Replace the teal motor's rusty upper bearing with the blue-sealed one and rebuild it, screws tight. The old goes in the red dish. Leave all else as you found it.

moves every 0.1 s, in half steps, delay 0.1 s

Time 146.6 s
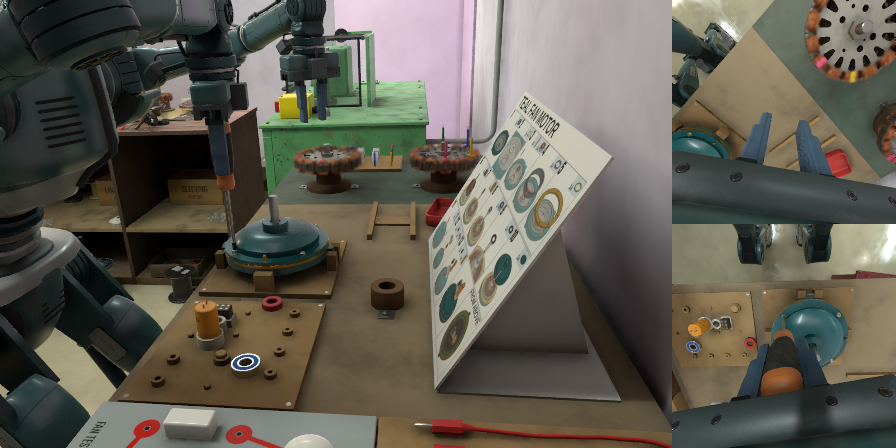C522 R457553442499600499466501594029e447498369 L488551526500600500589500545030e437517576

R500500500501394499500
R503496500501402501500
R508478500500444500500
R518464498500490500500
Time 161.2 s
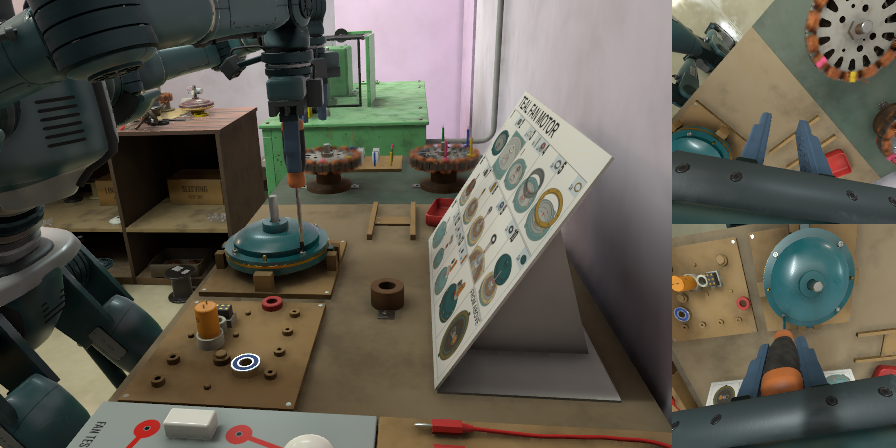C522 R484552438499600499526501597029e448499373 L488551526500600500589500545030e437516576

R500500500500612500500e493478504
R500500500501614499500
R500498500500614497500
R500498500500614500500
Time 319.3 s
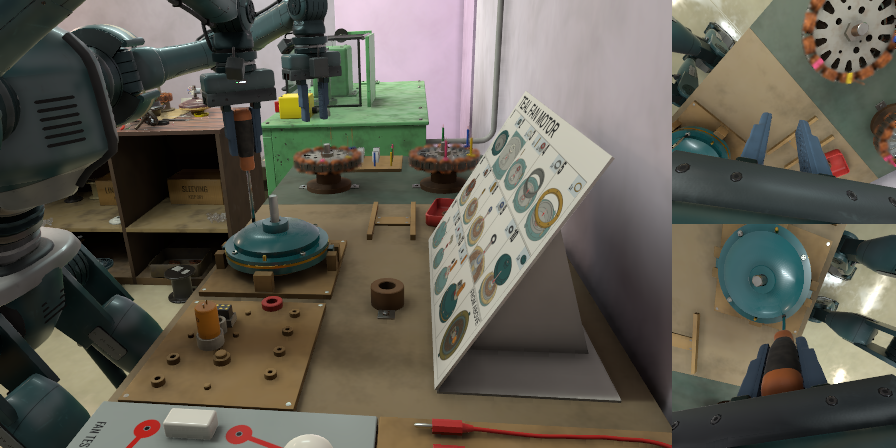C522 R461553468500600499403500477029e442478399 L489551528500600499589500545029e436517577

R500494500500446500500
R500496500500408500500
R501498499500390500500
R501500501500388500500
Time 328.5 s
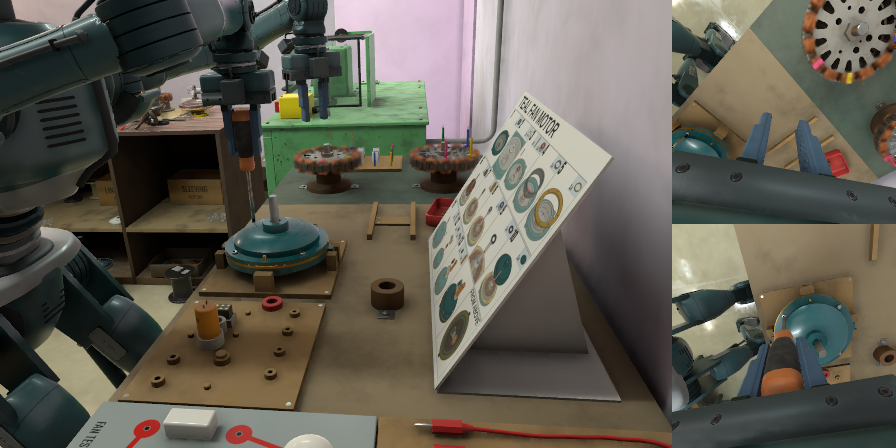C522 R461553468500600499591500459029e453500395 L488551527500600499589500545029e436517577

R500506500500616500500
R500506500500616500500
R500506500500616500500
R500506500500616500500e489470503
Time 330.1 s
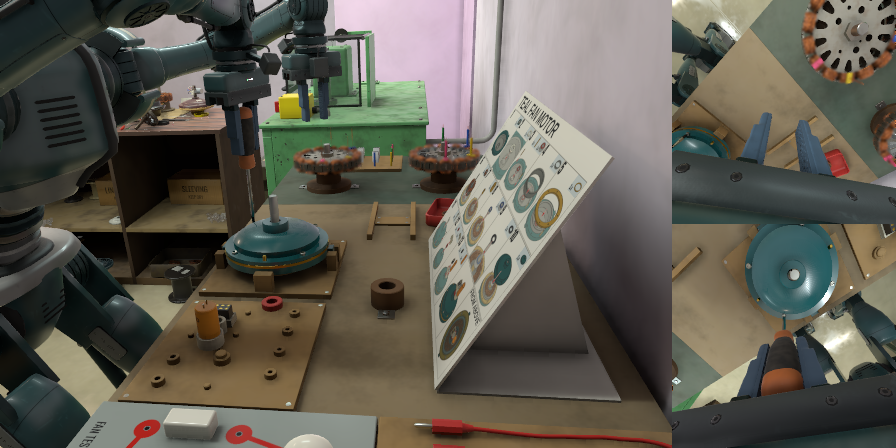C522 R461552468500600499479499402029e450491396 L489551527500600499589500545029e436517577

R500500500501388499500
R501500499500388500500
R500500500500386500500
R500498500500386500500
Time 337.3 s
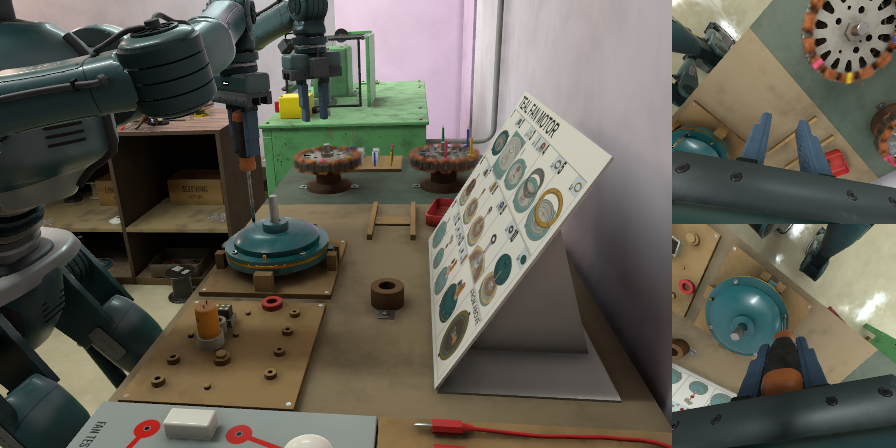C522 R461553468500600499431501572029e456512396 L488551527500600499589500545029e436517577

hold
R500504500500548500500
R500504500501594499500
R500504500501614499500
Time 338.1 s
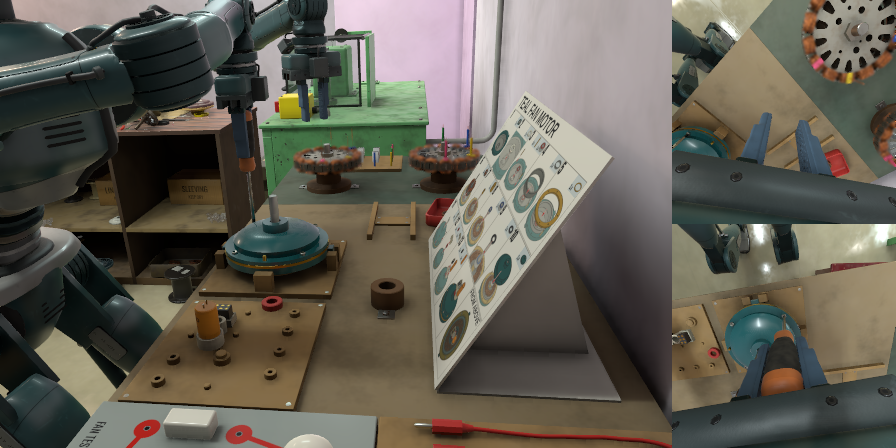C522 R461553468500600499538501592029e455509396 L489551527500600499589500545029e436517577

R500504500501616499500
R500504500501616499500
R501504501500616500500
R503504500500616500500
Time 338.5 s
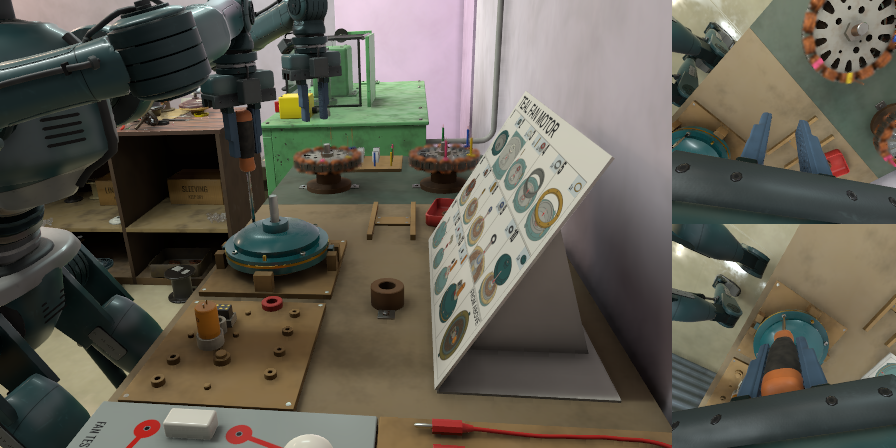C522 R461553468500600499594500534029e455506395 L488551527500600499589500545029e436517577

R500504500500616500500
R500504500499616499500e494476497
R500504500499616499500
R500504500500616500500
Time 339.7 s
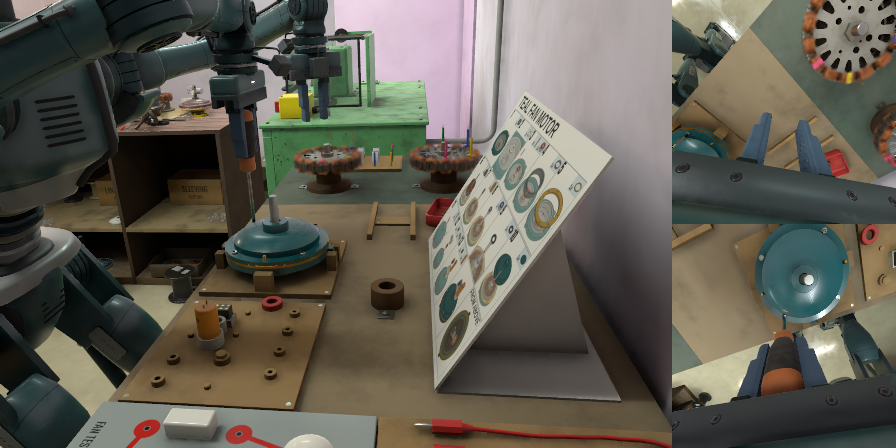C522 R461553468500600499446499416029e451493395 L488551527500600499589500545029e436517577

R500494500500504500500
R500492500500446500500
R500496500500408500500
R500500500500392500500
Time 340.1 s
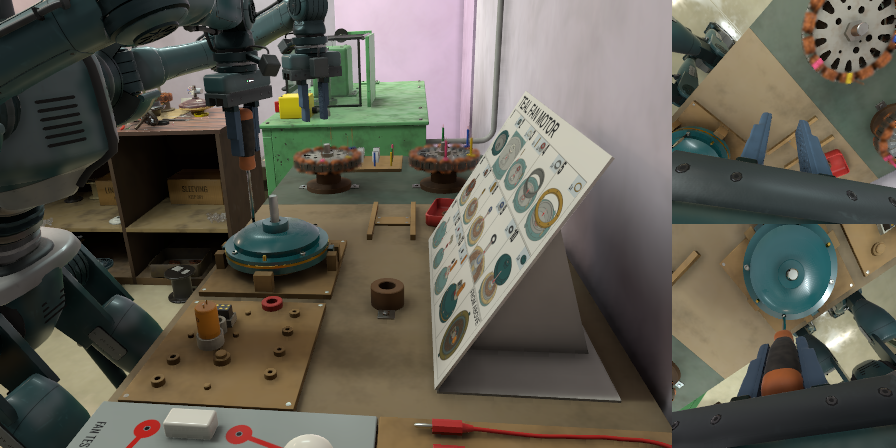C522 R461552469500600499472499404029e451495395 L489551527500600499589500545029e436517577

R500500500500388500500
R500498500500386500500
R500500500500386500500
R500500500500388500500
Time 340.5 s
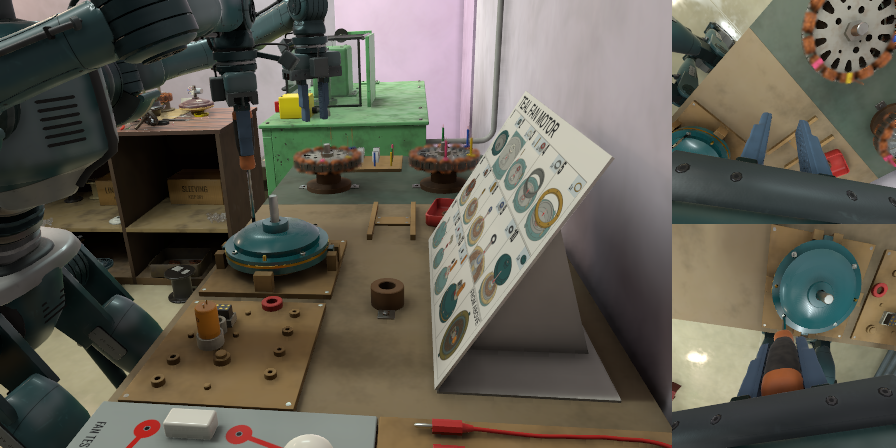C522 R461552468500600498544499410029e453500395 L489551527500600499589500545029e436517577

R500500500500388500500
R500500500500386500500
R500500500500386500500
R500500500500386500500
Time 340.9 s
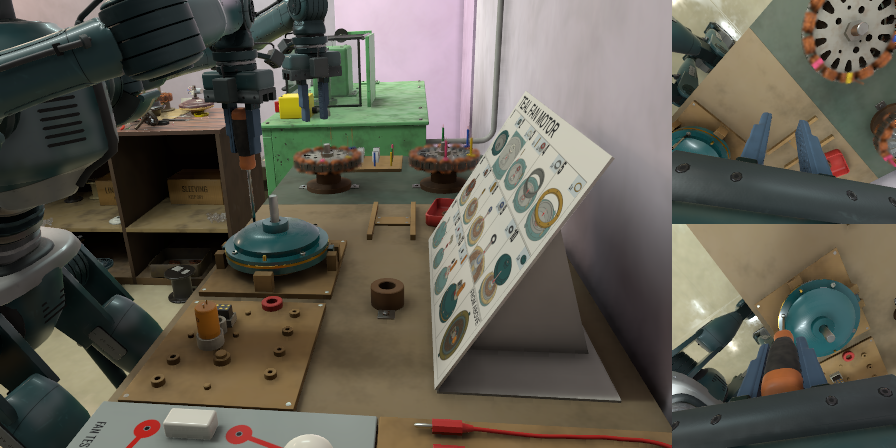C522 R461553468501600499598499482029e454504395 L489551527500600499589500545029e436517577

R500500500500386500500
R500500500500386500500
R500500500500388500500
R500500500500388500500
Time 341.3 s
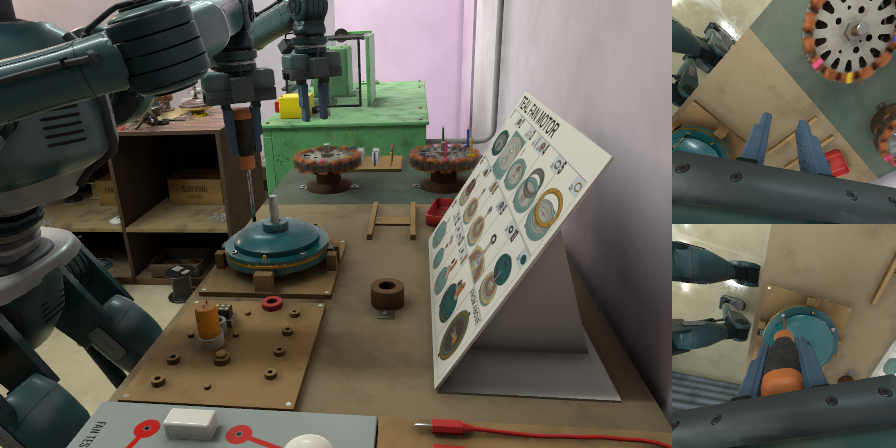C522 R461553469501600499579500561029e455507395 L489551527500600499589500545029e436517577

R500500500500386500500
R500500500500386500500
R500500500500386500500
R500498500500386500500
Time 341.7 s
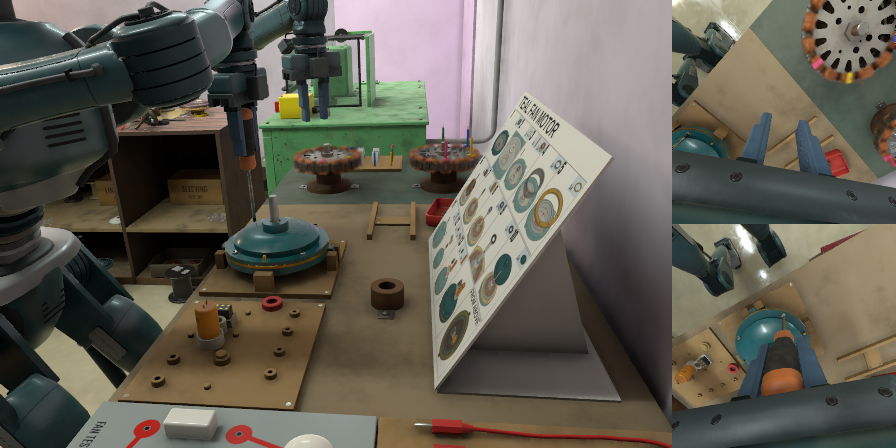C522 R461553469501600500508500600029e455510395 L489551527500600499589500545029e436517577

R500500500500386500500
R500500500500386500500e499492499
R500500500500392500500e497482497
R500504500500424500500
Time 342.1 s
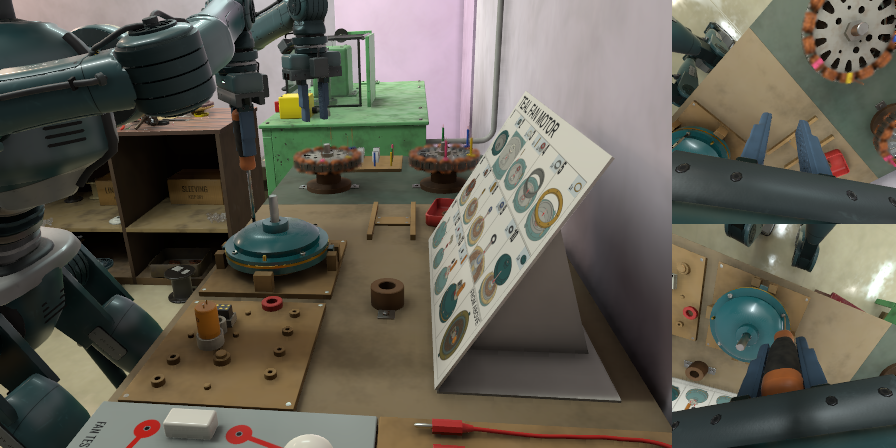C522 R461553469500600500439500580029e455510395 L489551527500600499589500545029e436517577

R500510500500458500500
R500508500500482500500
hold
hold
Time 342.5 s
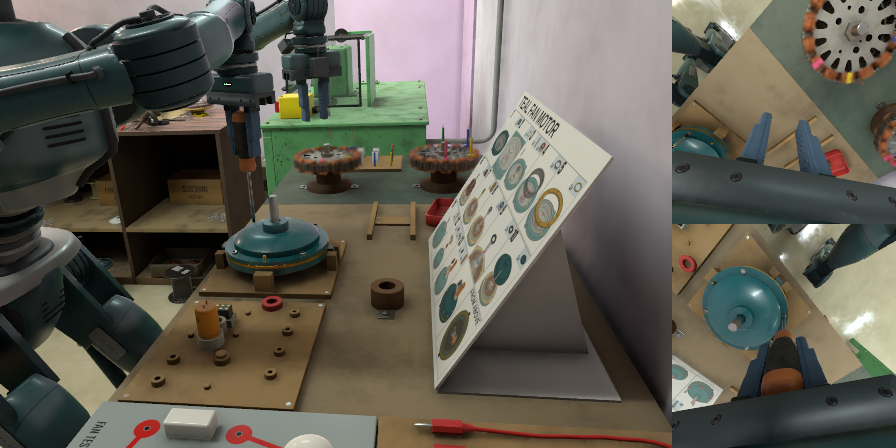C522 R461554468500600499419500559029e455510395 L488551527500600499589500545029e436517577

R500504500500544500500
R500504500500588500500
R500504500500608500500
R500504500500608500500
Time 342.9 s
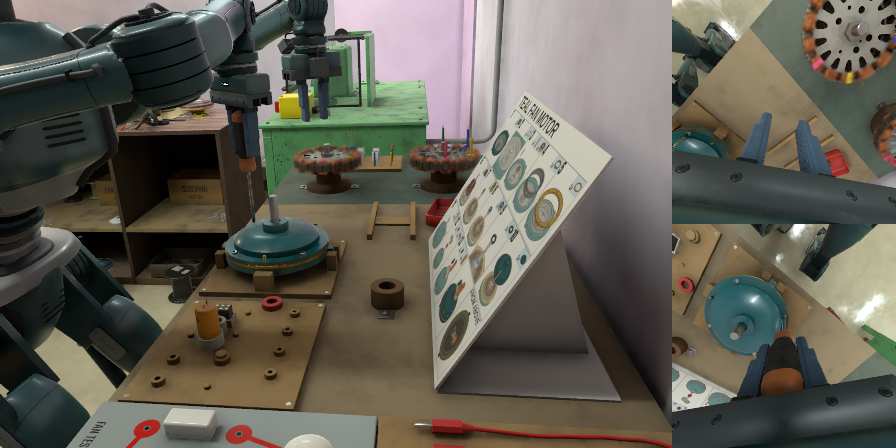C522 R461554468500600499448501586029e455509395 L488551527500600499589500545029e436517577

R500504500500608500500
R500504500500608500500
R501504501500608500500
R501504501500608500500
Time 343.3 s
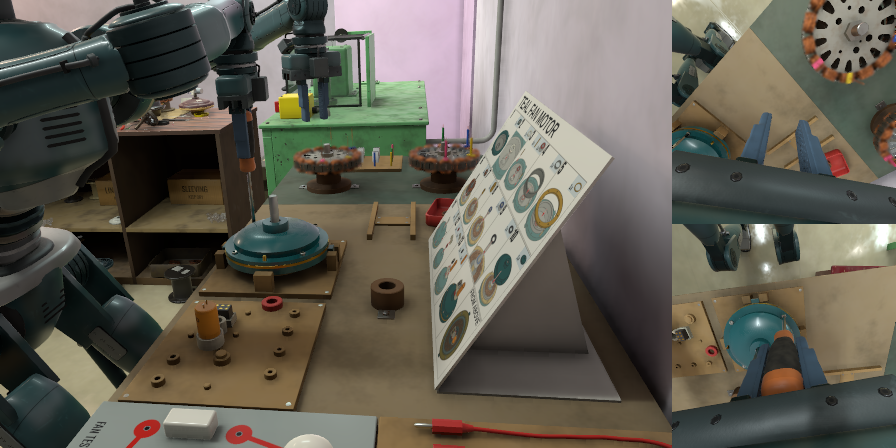C522 R461554468500600499523501597029e454506395 L489551527500600499589500545029e436517577

R500504500500610500500
R500504500501610499500e496480496
R500504500501608499500
R501504501500608500500
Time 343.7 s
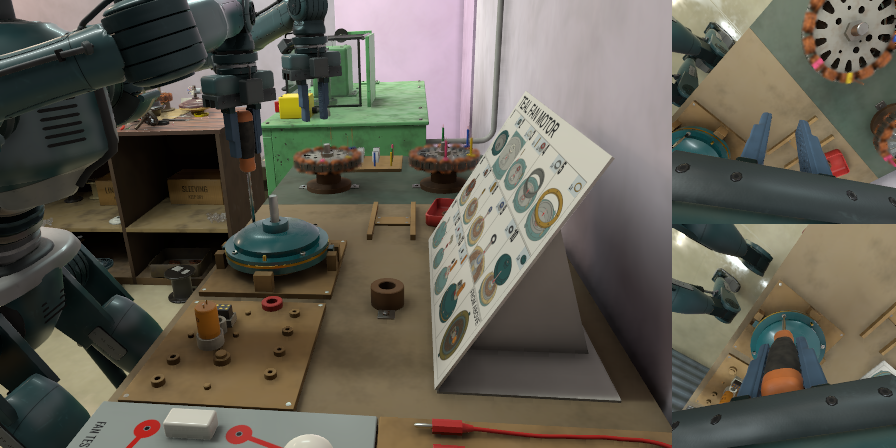C522 R461554468500600499585500553029e454502395 L489551527500600499589500545029e436516577

R501506501500610500500
R500506500500612500500
R500506500500612500500
R500506500500612500500e492474500
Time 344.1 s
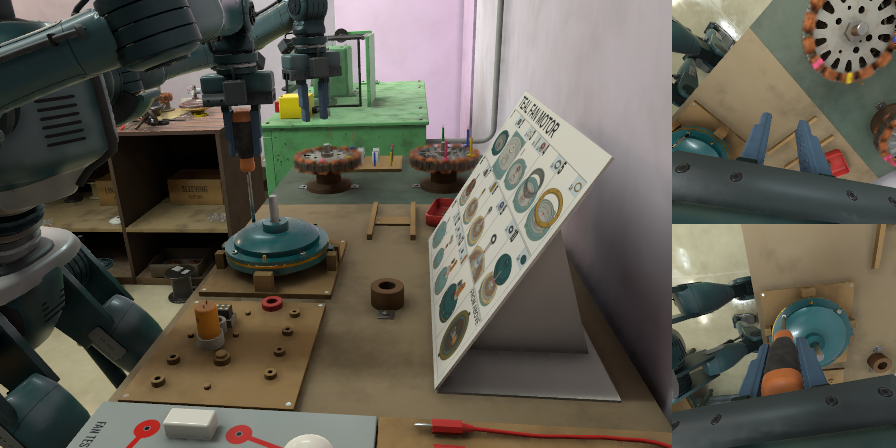C522 R461554468500600499595500469029e453498395 L488551527500600499589500545029e436516577

R500506500500612500500
R500506500500608500500
R500506500500586500500
R500506500500560500500
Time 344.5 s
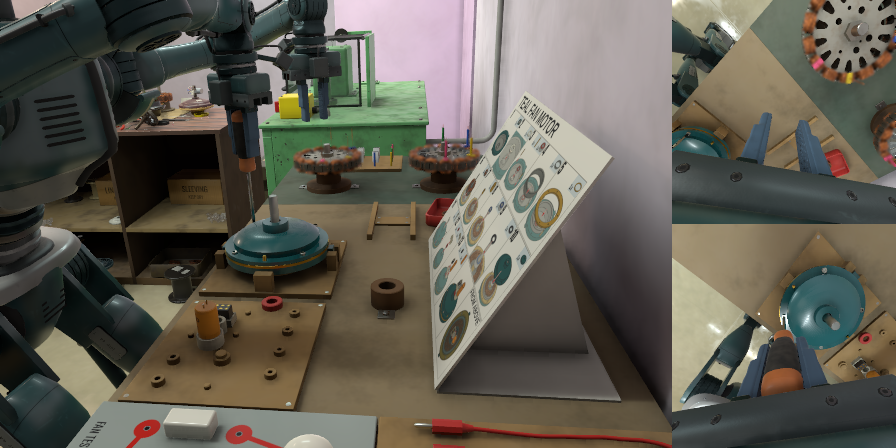C522 R461553468500600499554499416029e451493396 L488551527500600499589500545029e436516577

R500506500500546500500
R501506499500544500500
R501506499500544500500
R501506499500544500500
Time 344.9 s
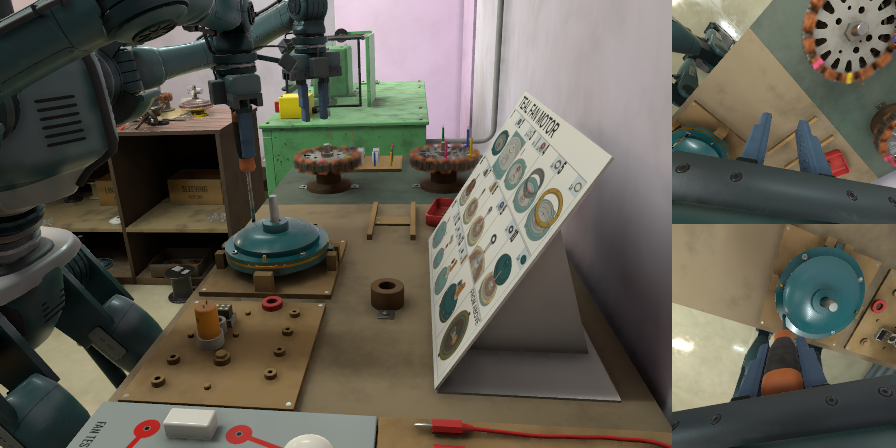C522 R461553468500600499533499406029e450492396 L488551527500600499589500545029e436516577

R500506500500546500500
R500506500500546500500
R501506501500544500500
R503506500501544501500
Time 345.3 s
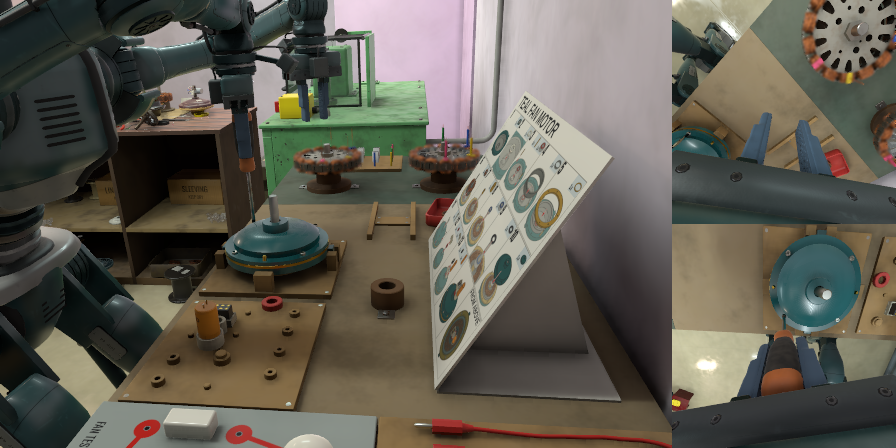C522 R461553469500600499505499400029e449490396 L488551527500600499589500545029e436516577

R501506499501546501500
R500500500500492500500
hold
hold
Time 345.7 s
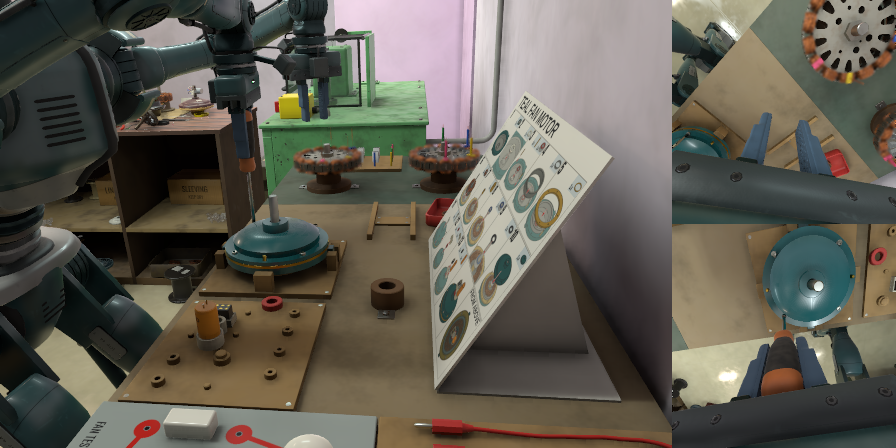C522 R461553469500600499503499400029e449490396 L489551527500600499589500545029e436517577

hold
hold
R503476500
R514458497501498501500
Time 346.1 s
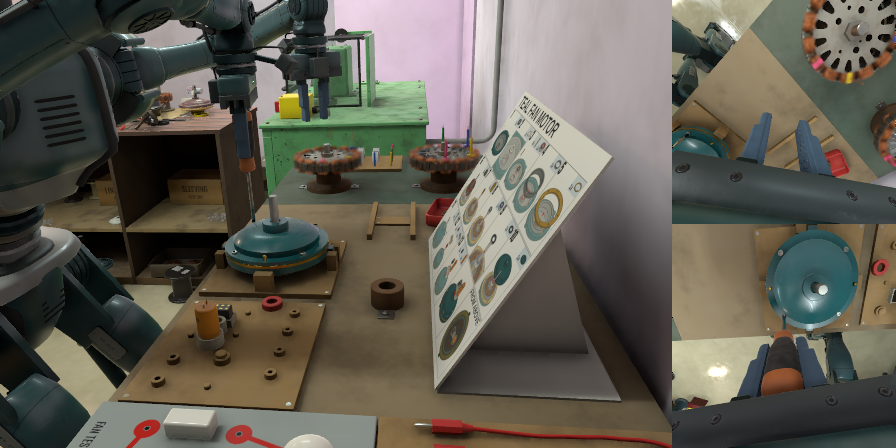C522 R462550468500600499502499400029e449489396 L489551527500600499589500545029e436516577

R549464492501484501500
R585484486500470500500
R603496484500464500500
R600500485500464500500
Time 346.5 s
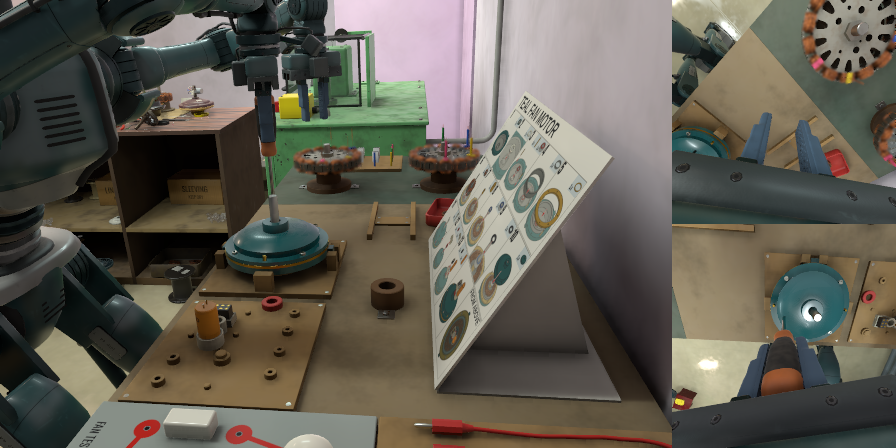C522 R479547466499600499524499403029e450492397 L489551527500600499589500545029e436516577

R575510488499462499500
R548518493499458499500
R521514498501438499500
R507506498501416499500
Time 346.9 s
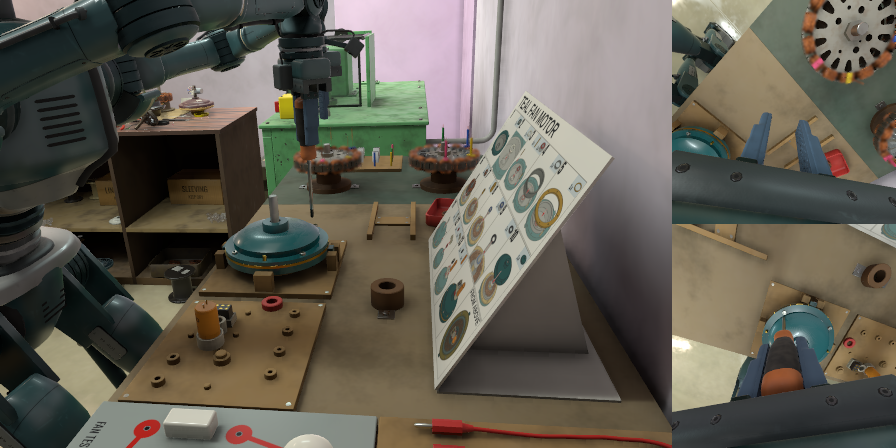C522 R488549464499600499552499415029e452498400 L489551528500600499589500545029e436516577

R501500499501404499500
R500500500500402500500
R499498501500402500500
R499498501500402500500
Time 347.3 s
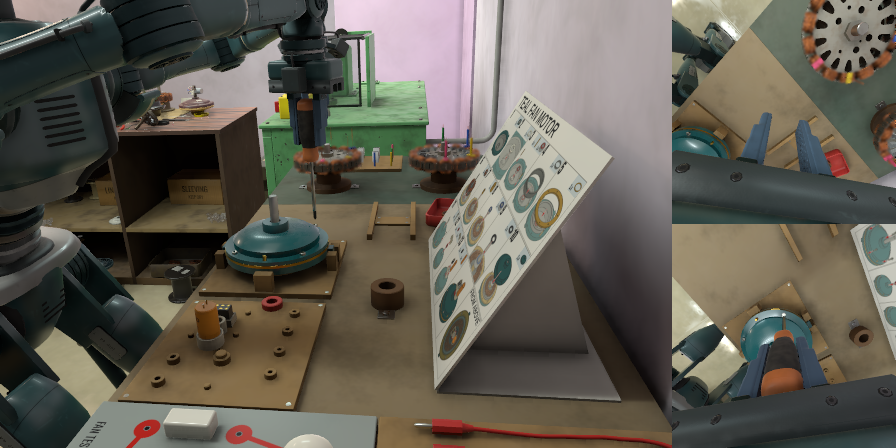C522 R488549464500600499595499470029e453500399 L489551527500600499589500545029e436516577

R500500500500402500500
R500500500500402500500
R500500500501402501500
R500500500501402501500
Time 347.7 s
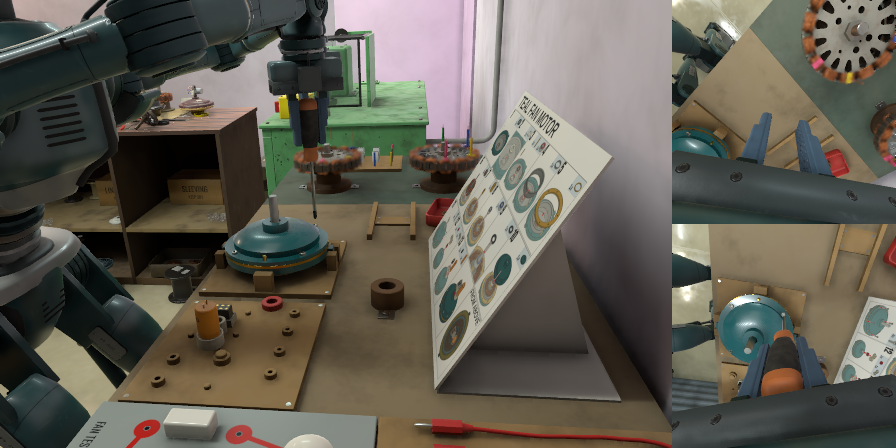C522 R488549464500600499591500541029e454502399 L489551527500600499589500545029e436516577

R500500500500404500500
R500500500500410500500
R499500501500442500500
R500500500500478500500
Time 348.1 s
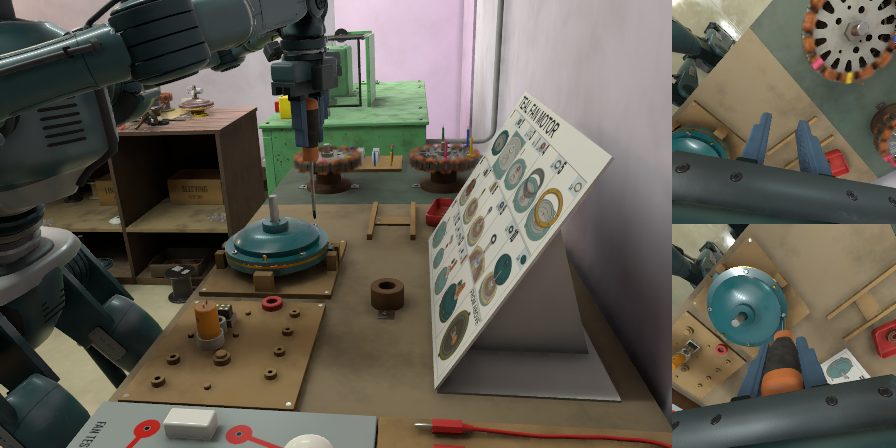C522 R488549464500600499552501585029e454504399 L489551527500600499589500545029e436516577

hold
hold
R501506499
R501514499500504500500
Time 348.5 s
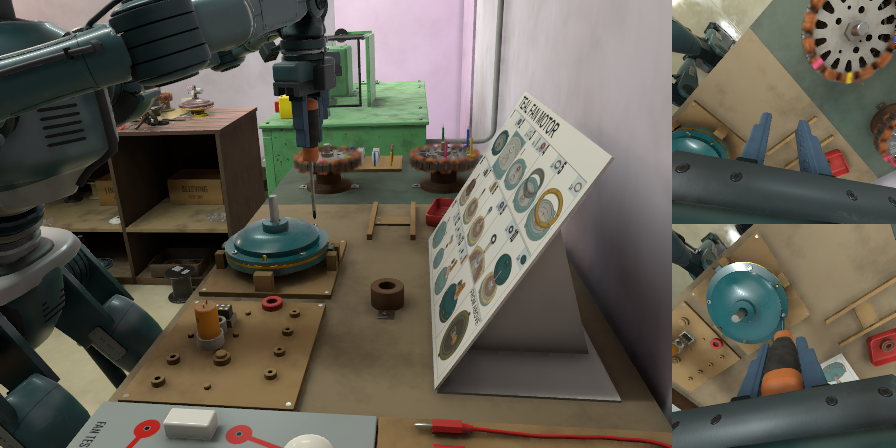C522 R488550464500600499551501586029e454504399 L489551527500600499589500545029e436516577

R501512499500528500500
R500504500500556500500
R500500500500568500500
R500502500500564500500
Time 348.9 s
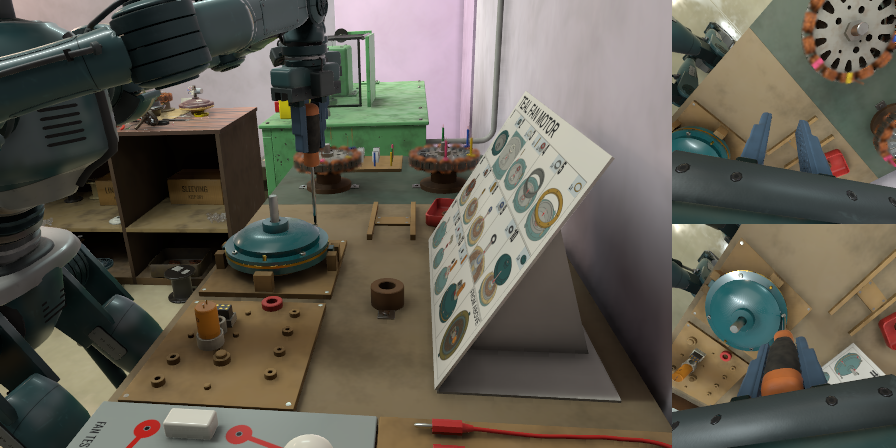C522 R488551464500600499576501564029e454505399 L489551527500600499589500545029e436516577

R500508500500540500500
R500512500500518500500
R500510500500516500500
R500510500500526500500
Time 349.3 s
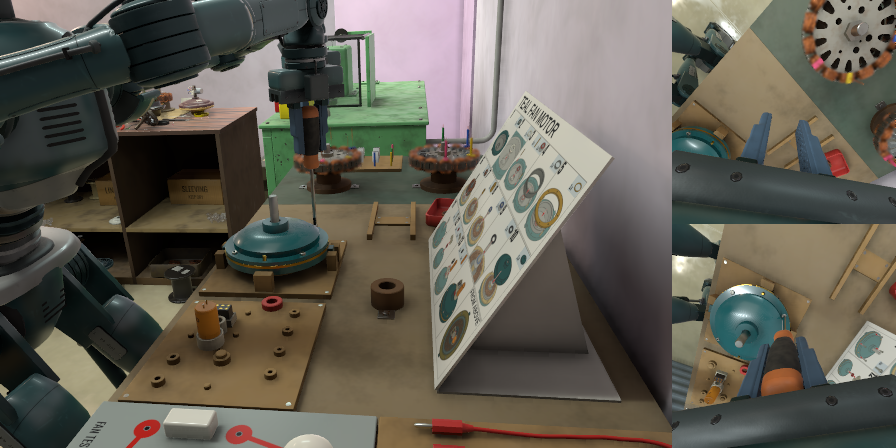C522 R488552464500600499589501546029e454505399 L488551527500600499589500545029e436516577

R500510500500530500500
R501510501500530500500
R501508501500518500500
R501508501500506500500
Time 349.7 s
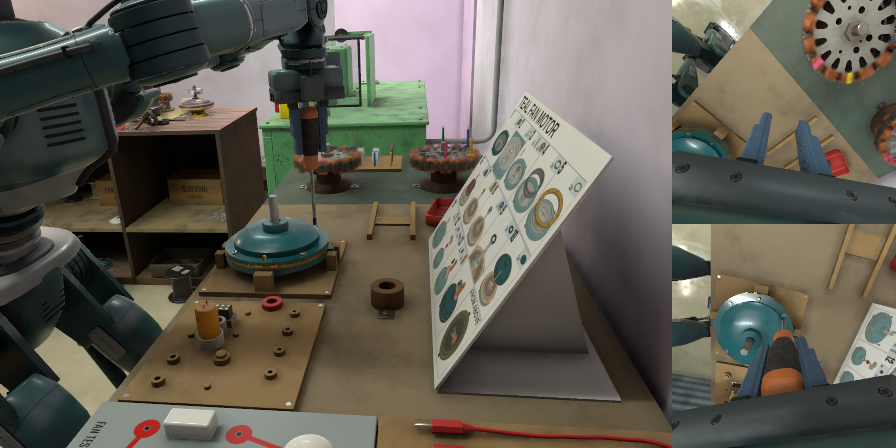C522 R488552464499600499596501527029e454504399 L488551527500600499589500545029e436516577

hold
hold
R500506500500542500500e497490497
R500504500500588500500
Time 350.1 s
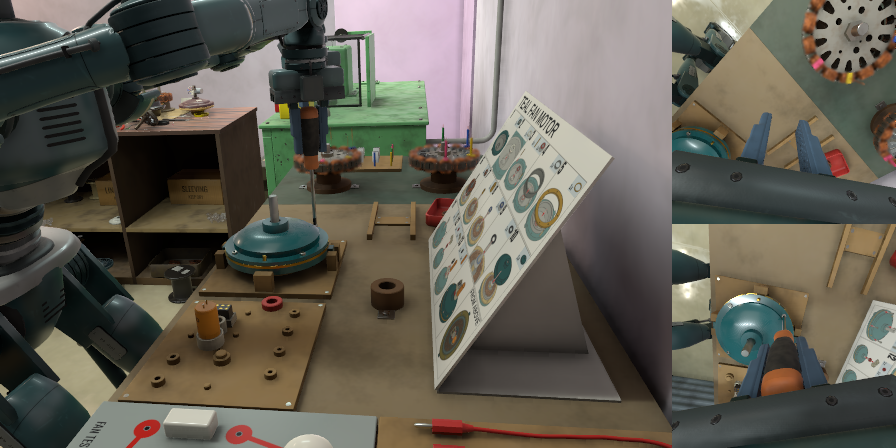C522 R488552464499600499599501515029e454503399 L488551527500600499589500545029e436517577

R500504500499606499500
R500504500499608499500
R500504500500608500500
R500504500500608500500
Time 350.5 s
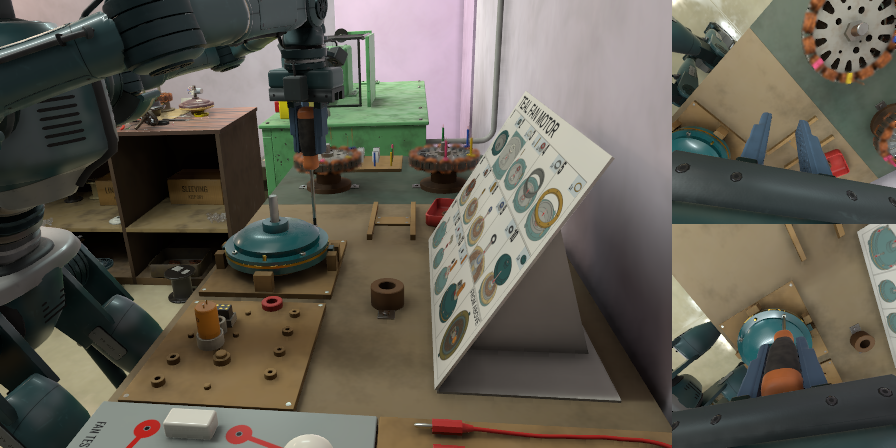C522 R488553464500600500580500441029e453501399 L488551527500600499589500545029e436517577

R500504500500608500500
R501504501499608499500
R501504501500608500500
R501504501500610500500
